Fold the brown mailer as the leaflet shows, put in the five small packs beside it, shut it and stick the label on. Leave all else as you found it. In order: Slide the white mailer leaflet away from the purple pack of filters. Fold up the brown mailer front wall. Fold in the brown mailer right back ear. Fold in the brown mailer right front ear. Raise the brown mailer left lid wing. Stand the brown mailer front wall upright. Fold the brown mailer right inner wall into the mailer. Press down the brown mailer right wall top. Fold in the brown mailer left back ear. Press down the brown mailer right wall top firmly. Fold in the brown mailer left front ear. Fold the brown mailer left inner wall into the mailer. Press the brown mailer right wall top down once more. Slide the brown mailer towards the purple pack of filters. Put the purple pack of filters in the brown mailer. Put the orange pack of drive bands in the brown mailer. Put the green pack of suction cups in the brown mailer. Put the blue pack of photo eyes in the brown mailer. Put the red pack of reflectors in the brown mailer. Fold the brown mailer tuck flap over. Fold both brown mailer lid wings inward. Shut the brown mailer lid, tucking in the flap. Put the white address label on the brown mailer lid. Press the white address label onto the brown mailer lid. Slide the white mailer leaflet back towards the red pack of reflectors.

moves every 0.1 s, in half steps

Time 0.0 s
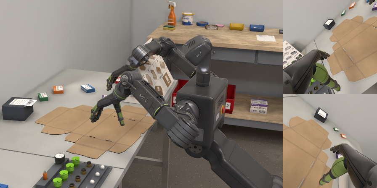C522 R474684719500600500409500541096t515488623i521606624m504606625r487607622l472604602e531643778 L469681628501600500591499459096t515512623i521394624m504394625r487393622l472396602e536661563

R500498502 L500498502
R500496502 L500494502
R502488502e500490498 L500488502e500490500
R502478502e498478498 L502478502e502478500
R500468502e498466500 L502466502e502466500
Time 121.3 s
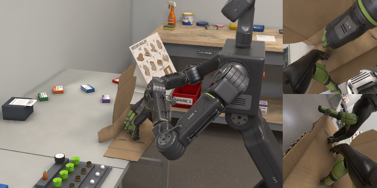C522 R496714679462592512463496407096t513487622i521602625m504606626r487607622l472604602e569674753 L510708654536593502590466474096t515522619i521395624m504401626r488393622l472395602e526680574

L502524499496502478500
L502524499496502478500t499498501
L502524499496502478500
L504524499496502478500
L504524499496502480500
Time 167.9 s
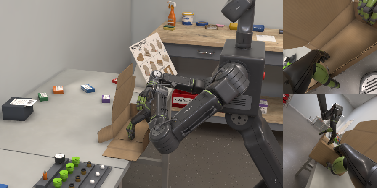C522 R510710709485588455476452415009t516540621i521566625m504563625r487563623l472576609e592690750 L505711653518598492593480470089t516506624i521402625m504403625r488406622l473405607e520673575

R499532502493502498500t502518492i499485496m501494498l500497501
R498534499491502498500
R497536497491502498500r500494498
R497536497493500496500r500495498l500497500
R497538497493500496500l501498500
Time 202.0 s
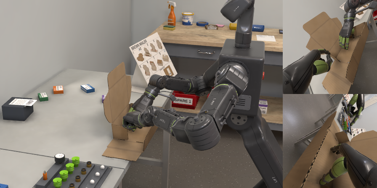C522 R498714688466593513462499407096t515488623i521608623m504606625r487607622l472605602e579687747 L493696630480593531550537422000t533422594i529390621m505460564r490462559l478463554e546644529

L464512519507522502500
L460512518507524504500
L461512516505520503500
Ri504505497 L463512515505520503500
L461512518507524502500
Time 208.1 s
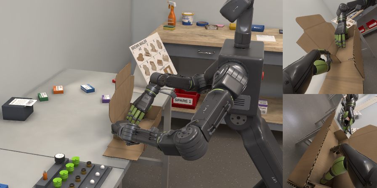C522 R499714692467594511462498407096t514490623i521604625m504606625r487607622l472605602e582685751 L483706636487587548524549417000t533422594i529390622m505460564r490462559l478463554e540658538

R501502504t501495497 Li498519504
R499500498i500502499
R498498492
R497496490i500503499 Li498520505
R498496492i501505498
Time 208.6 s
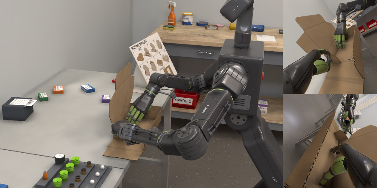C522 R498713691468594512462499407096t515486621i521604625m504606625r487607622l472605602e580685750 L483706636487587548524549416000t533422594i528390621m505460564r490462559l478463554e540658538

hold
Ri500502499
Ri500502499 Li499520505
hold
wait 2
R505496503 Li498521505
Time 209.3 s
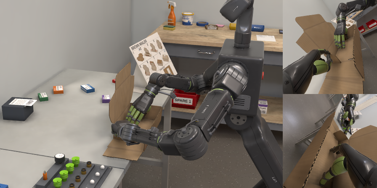C522 R498713690468594512462499407096t515486621i521602625m504606625r487607622l472605602e580685749 L483707636487587548524549416000t533422594i529390621m505460564r490462559l478463554e540658538

hold
hold
hold
R499494504503498495500t500505503i500501500m500499501r500496500l500497502
R497490509505498490500t500511504i500499500m500497500
R497490511506498492500t500514505i500497501m500496501
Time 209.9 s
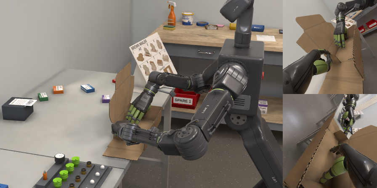C522 R498712692471595514463502407096t516492624i521602626m504605626r487603622l472603603e578684750 L483706636487587547524549416000t533422594i529390621m505460564r490462559l478463554e540658538

R501496510505500496500t499511503i500496501
R504502507t499493499i500502500m500499500
R504504505t499487497
R501506504t500485496 Li498521505
R501508504t500488497 L506518498
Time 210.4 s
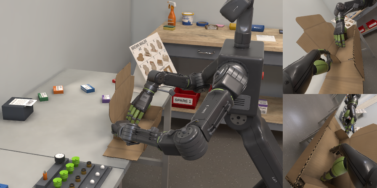C522 R499712693472595516463505407091t515496625i521600626m504603626r487603622l472602604e577683750 L483706636487587548524549416000t533422594i529390621m505460564r490462559l478463554e540658538

R501510504 L506518500i498522505
R504514505t501489497 L504516501
Rt501489497
Ri501503499 Li499521505
Rt502489497 L504518499
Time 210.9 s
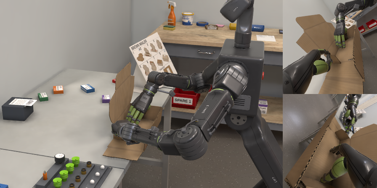C522 R499713692472595515463504407094t514493624i520600626m504603625r487603622l472602604e578684750 L483706636487587547524549416000t533422594i528391621m505460564r490462559l478463554e539658538

Ri502504499
R500510508t503485495i502508497m500504500r500504500l500503498
R499510511506498498500i502509497
R498510513508496498500t503484494i502508497 Li499520505
R500512513509498495500t501485494i502507497
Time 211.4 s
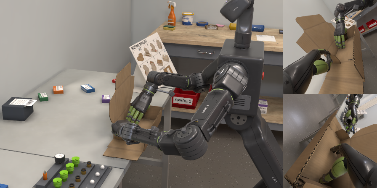C522 R498713693471594516465506406096t518491624i521606624m504607626r487607622l473602604e577683750 L483706636487587547524549416000t533422594i529391621m505460564r490462559l478463554e539658538

R501512510509500495500t500485494
R501512510509500495500t499484493
R503512512t498483493
Rt497482493 Li499520505
Rt496481492i503503499m500499500
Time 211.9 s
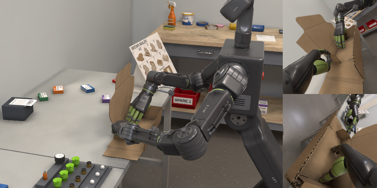C522 R498713693472594518465507406096t518491624i520607624m504607625r487607622l473602604e576683750 L483706636487587547524549416000t533422594i529390621m505460564r490462559l478463554e539658538

R502514514504502499500
R502516514500500500500t496481492e512508497
R503518516499500498500t496481491i503503499
R502518514498500499500
R503518516496500499500i503502499
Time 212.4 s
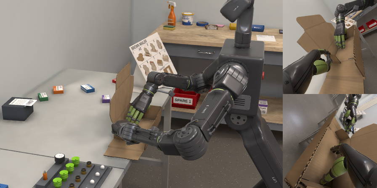C522 R498714693471595513465502406096t514488623i521608623m504606625r487607622l473602603e579684750 L483706636487587547524549416000t533422594i529390621m505460564r490462559l478463554e539658538

R503516516496500499500
R505516515498500501500
Rt501485493 L504518499i498520504
R503512512i502499500
R501510510503500497500t502486494i502498501
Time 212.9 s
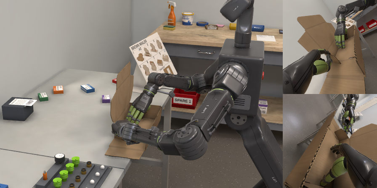C522 R498714694469595510465499406096t513485622i521609623m504606625r487607622l473602603e581685751 L483706637487587547524549416000t533422594i529391621m505460564r490462559l478463554e539658538

hold
Rt503487495i502496502
R503508512499500498500t503488495
R504506513496500499500t503489495
R503504512494500500500t503490496i501497501
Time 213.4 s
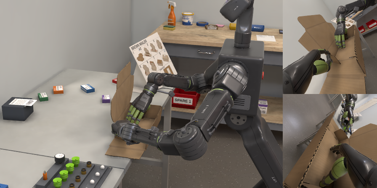C522 R498714694470595507465496406096t514484622i523606624m504606625r487607622l473603603e581685751 L483706637487587547524549416000t533422594i529391621m505460564r490462559l478463554e539658538

R503502510494500502500t503492497 Li498520505
R502500506t503493497i499499500
R501500502498502501500t503494497i498501500
R499498496t503494498 Li498519505
R500496492502500499500t502496498i499501500
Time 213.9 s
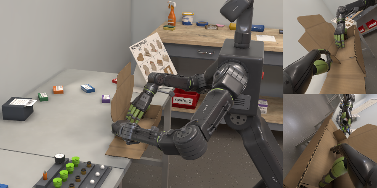C522 R498714694469595506465494407096t516482621i521606624m504606625r487607622l473603603e582685751 L483706637487587547524549416000t533422594i529390621m505460564r490462559l478463554e539658538

R499496490t502498499
R499496490t502500500
Rt500505502
Rt498507503
hold
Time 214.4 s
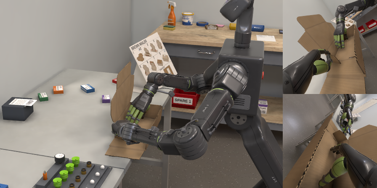C522 R498713692469595507465495406096t516485622i521606624m504606625r487607622l473603603e580685750 L483706637487587547524549416000t533422594i529390621m505460564r490462559l478463554e539658538

Rt498505502
R500492500499500498500
R501464498501498496500t500503501
R503436497504494493500t500501500
R504432499
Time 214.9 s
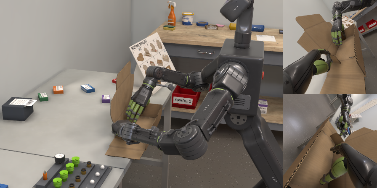C522 R498704692472596508467498405096t515489623i521606624m504606625r487607622l472603603e576682751 L483706637487587547524549416000t533422594i529390621m505460564r490462559l478463554e539658538

R503444503t500499500
R502450506
R502452506
R503464512
R506480519
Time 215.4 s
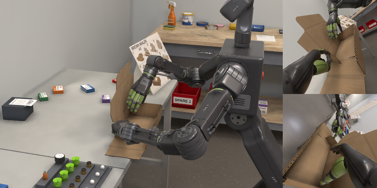C522 R499693693473596508467498405096t515488623i521606624m504606625r487607622l472603603e572677753 L483706637487587547524549416000t533422594i529390621m505460564r490462559l478463554e539658538

R507492523
R507504523
R504514513
R501520504
R502520501 Li499518505
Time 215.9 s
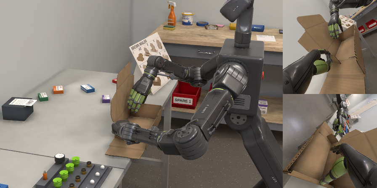C522 R500695697473596508468498405096t514488623i521606624m504606625r487607622l472603603e575677755 L483706637487587547524549416000t533422594i529390621m505460564r490462559l478463554e539658538

R503516503
R503516503t501500500
R504520505t503500500
Rt504500500
Rt506500501 Li498520505
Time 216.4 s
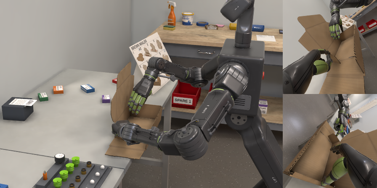C522 R500697697472596509467500405096t510487622i521606624m504606625r487607622l472603603e576678755 L483706636487587547524549416000t533422594i529389621m505460564r490462559l478463554e539658538

Rt508500501
R500516508
Rt509500501
R500520508t510500500 Li498520505
R502524508 Li498521505
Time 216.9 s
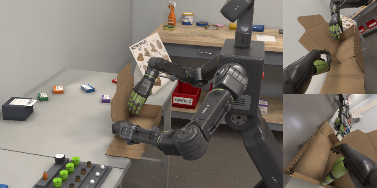C522 R500697697472596510468500405096t511488622i521606624m504606625r487607622l472603603e575678755 L483706636487587547524549416000t533422594i528389621m505460564r490462559l478463554e539658538

R503528510t511500500
R503530510t512501501 Li499521505
R503534510t514501501
R503536510t515501501
Rt517502501
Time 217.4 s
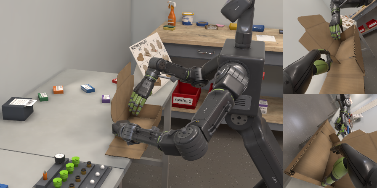C522 R501697696472595512468502405096t509487622i521606624m504606625r487607622l472603603e576678755 L483706636487587547524549416000t533422594i528390621m505460564r490462559l478463554e539658538

Rt518502501
Rt519503501
R501534512t520503501
Rt519504501 Li500521505
hold
R501524510t516503501
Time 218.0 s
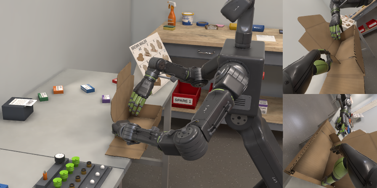C522 R500697697472595512468503405096t510488622i521606624m504606625r487607622l472603603e575678755 L483706636487587547524549416000t533422594i529390621m505460564r490462559l478463554e539658538

R498512509t512504501
R497502505t515502501
R497492503t507502500
R500480500t508501500 Li498521504
R502472499494500500500t501500500
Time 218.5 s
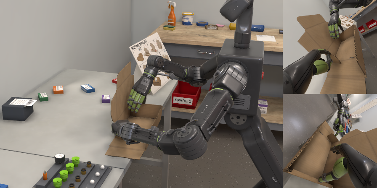C522 R500694697473596509468500405096t521492623i521606624m504606625r487607622l472603603e574677755 L483706637487587547524549416000t533422594i530391622m505460564r490462559l478463554e539658538

R503474511490498488500 Li497520504
R508486527488494474500t496497500 Li497520504
R510494535486492469500t497496500
R510494535486492467500t497497500
R507494523491496476500 Li498519504
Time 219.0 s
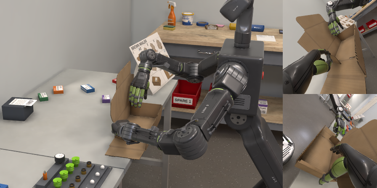C522 R502691704497600497473497404096t516488623i521606624m504606625r487607622l472603603e571672756 L483706637487587547524549416000t533422594i529392622m505460564r490462559l478463554e539658538

R503496510
hold
Li498518504
hold
R503506503t499509501i500495501m500495500r500495500l500496502
R508522514502496499500 Li499517505
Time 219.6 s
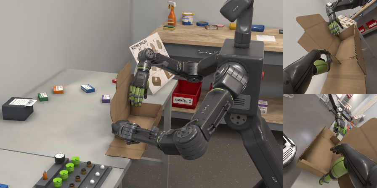C522 R503691704499600497473497404096t516490624i521604625m504605625r487606622l473602603e570672756 L483706637487587547524549416000t533422594i528392622m505460564r490462559l478463554e539658538

R515534523504496499500t499508501i500493501m500495500r500495500l500495502
R516538525506496498500t500506500i500494500m500495500r500495500l499495502 Li499516505
R513538521504496499500t500505500i500495500m500495500r500495500l499495502
R509540516502498499500t500505500i500496500m500495500r500495500l499494502
R505538511t500505500i500495500m500495500r500495500l499495501 Li498516505
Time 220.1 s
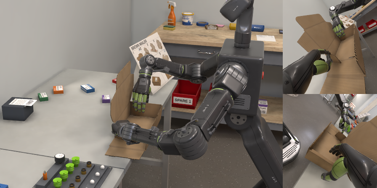C522 R506702710500600500476500403079t515502624i521595625m504596625r487597622l473588609e575674758 L483706637487587547524549416000t533422594i530390622m505460564r490462559l478463554e540658538

R503538510t500505500i500495500m500495500r500495500l499498500
R502532508t500505500i500496500m500495500r500495500l499501499
R501518504t500505500i500495500m500495500r500495500l499503498 Li497516504
Rt500504500i500495500m500495500r500495500l499503498
Rt500504500i500495500m500495500r500495500l499503498
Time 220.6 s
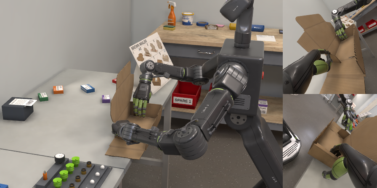C522 R506708712500600500476500403065t515508624i521588625m504589625r487590622l473583611e578676758 L483707637487587547524549416000t533422594i529389621m505460564r490462559l478463554e539658538

Rt500504500i500495500m500495500r500495500l499508498 Li497518504
Rt500504500i500495500m500495500r500495500
Rt500504500i500495500m500495500r500495500
Rt500504500i500495500m500495500r500495500
Rt500504500i500495500m500495500r500495500 Li499518505
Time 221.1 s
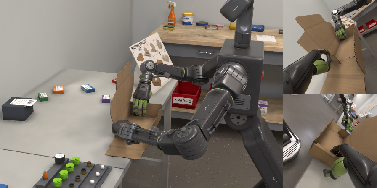C522 R506708712500600500476500403050t515515624i521579625m504581625r487581622l472590609e577676758 L483706637487587547524549416000t533422594i528391621m505460564r490462559l478463554e539658538

Rt500504500i500495500m500495500r500495500
Rt500503500i500495500m500495500r500495500
Rt500503500i500495500m500495500r500495500 Li498517505
Rt500499500i500495500m500495500r500495500
Rt500498500i500495500m500495500r500495500
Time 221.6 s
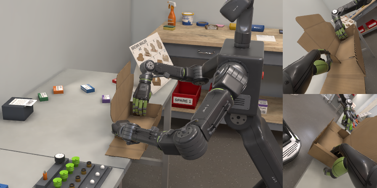C522 R506708712500600500476500403039t515519624i521572625m504574625r487574622l472590609e577676758 L483706637487587547524549416000t533422594i529390621m505460564r490462559l478463554e539658538

Ri500495500m500495500r500495500
Ri500495500m500495500r500495500
Ri500495500m500495500r500495500 Li498518504
Ri500494500m500495500r500495500
Ri500494500m500495500r500495500
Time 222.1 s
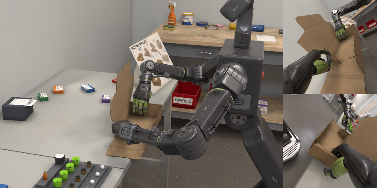C522 R506708712500600500476500403033t515517624i521563626m504565625r488565622l472590609e577676758 L483706637487587547524549416000t533422594i529390621m505460564r490462559l478463554e539658538

Ri500494500m500495500r500495500
Ri500494500m500495500r500495500
Ri500494500m500495500r500495500
Ri500499499m500495500r500495500
Rm500495500r500495500
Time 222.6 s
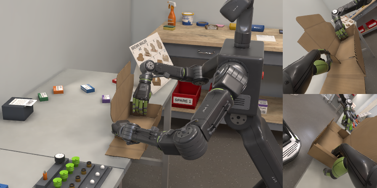C522 R506708711500600500476500403026t515517624i521557626m504558626r488558622l472590609e577676758 L483706637487587547524549416000t533422594i529391621m505460564r490462559l478463554e539658538

Rt500504500i500495499m500499500r500492500
Rt501515498i500490498m500497498r500498499 Li499518505
Rt502527494i499484495m500494496r501495498l501499500
Rt503535488i498480491m500491495r501493497l501498501 Li499517505
Rt502525490i498482491r501496498 Li498518505
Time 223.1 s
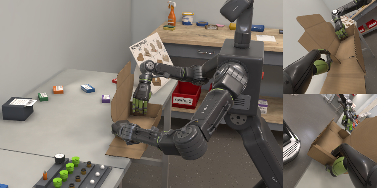C522 R506708711500600500476500403005t516533622i522552625m504553624r488553621l472589609e577676758 L483707636487587547524549416000t533422594i529390621m505460564r490462559l478463554e539658538

Rt502525489i497478490m501491497r500496498l500498501
Rt502525489i496478490m501490497
R503500503502500499500t502526489i496477490l500499500
R503502503506500498500i497477489m500490496l501501500
R501504504510500497500
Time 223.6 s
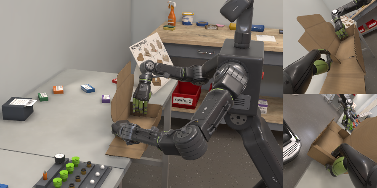C522 R506708711500600502476502403004t516533623i521551626m504552625r487552621l472586610e577676758 L483707636487587547524549416000t533422594i529389621m505460564r490462559l478463554e539658538

R501506504510500499500 Li497519505
R501506504510500499500t503528487
R503506503510500497500 Li498520505
R503506503510500497500r500498500 Li498520505
R501506504512502497500
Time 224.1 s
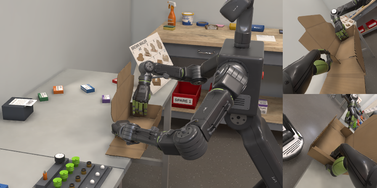C522 R506710711502600510477510403004t516532623i521550626m504551625r488551621l472587610e575675757 L483706637487587547524549416000t533422594i529389621m505460564r490462559l478463554e539658538

R503508503512502497500
R503510503510500497500
R503512503510500497500
R504512505510500497500
R502512506 Li499520505
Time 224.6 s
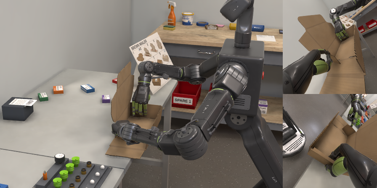C522 R506710711503598517476518404004t516531623i521549625m504550624r488551621l472587610e573674756 L483706636487587547524549416000t533422594i528389621m505460564r490462559l478463554e539658538

Li499521505
R504512507
Rt503531486i498480490m501494497
hold
Rt503526490i498482492m500495498
R503512510496500499500t502522492i498484493m500496498
R503512512490500501500t502520493i498486494r500501501
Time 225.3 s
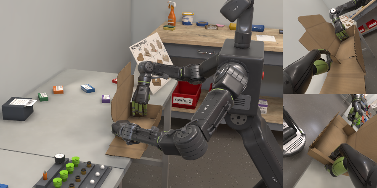C522 R506710710503598518477518404004t516530623i521549625m504550624r488550621l472587610e573674756 L483706636487587547524549416000t533422594i529390621m505460564r490462559l478463554e539658538

R504512513490500501500t501518494i498488495m500497499l500502499
R506512513490500501500t500517494m500498499r500498499 L504512499
R506510513488500501500 L504502499i498521505
R504510513488500503500t500515495i498489495r500498499 L508488498
R502510514490502503500 L517472495
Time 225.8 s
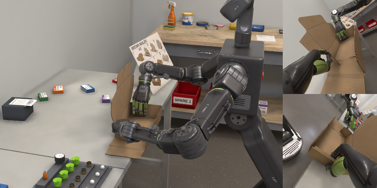C522 R506710711500600505476505403005t516531623i520549625m505551624r487550621l472586610e576676757 L484705636487588546524548416000t533422594i528400624m505460564r490462559l478463554e539656538

R503510510490502503500r500499500 L530464504496502499500i499514502
L543470531496506501500i501490498
Rt501514496 L553484553496512499500i501485497
Rr501498499 L557490564496514499500i501483496
L556492563496514499500i501489497e468500524
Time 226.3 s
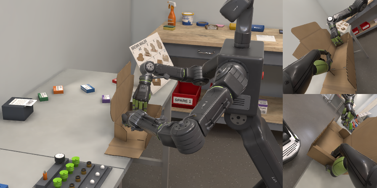C522 R505710712499600500475500403004t516531623i521550625m505551624r487551622l472586610e578676758 L495699645491590544518545412000t533422595i528397623m505460564r490462559l478463554e536652538

L556492563496512501500
L556490563496512501500
L557492565498514499500
L556496561498508499500
L553500553498494499500e500558535
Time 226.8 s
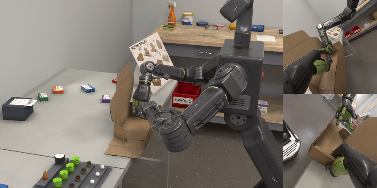C522 R505710712499600501476500403004t516531623i521550625m505551624r488551621l472586610e578677758 L509698660496591542508542410000t533422595i529390622m505460564r490462559l478463554e528656547

L552502549500484500500e523586535
L552506549501478502500e538604545
L560508555501474502500e549614565
Rt502514496i499489496r500499500l500504499 L567508564501468502500e559618585
L568508567501468502500e568612601
